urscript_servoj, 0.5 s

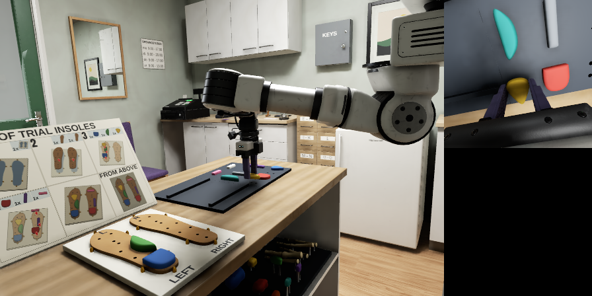R joints -32 102 99 104 80 79 -74, 706 -168 44, -1 0 -100, 6 -100 0, 40. Torso joints 604. Base. Camera 136 709 327, 61 -77 -18, -79 -61 -5
servoj([-0.5500, 1.7744, 1.7253, 1.8200, 1.4008, 1.3778, -1.2994])
rq_move(163)
set_torso([0.604])
set_base([0.000, 0.000, 0.0000])

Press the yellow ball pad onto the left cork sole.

servoj([-0.8187, 1.8112, 1.6538, 1.9057, 1.3629, 1.4202, -1.1152])
rq_move(190)
set_base([0.000, 0.000, 0.0002])
